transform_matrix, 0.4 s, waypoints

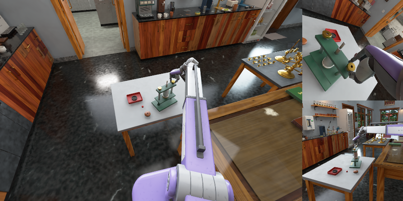R 788 -200 231, -1 0 -100, 74 68 -1, 2, tips 8 30 121, 24 63 123, 7 33 79, -8 30 72, -16 30 63. Base. Head -12 49. Camera 33 153 920, 64 -14 -76, -21 -98 0
matrix: -0.678 0.735 -0.010 0.788 0.735 0.678 -0.001 -0.200 0.006 -0.008 -1.000 0.231; gripper: 0.002; thumb: 0.008 0.030 0.121; index: 0.024 0.063 0.123; middle: 0.007 0.033 0.079; ring: -0.008 0.030 0.072; little: -0.016 0.030 0.063
base: 0.000 0.000 0.000
head: -0.213 0.855

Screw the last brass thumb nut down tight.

matrix: 0.042 0.999 -0.002 0.789 0.999 -0.042 0.002 -0.201 0.002 -0.002 -1.000 0.232; gripper: 0.000; thumb: 0.024 0.055 0.111; index: 0.019 0.040 0.116; middle: 0.007 0.031 0.074; ring: -0.008 0.028 0.066; little: -0.016 0.030 0.060
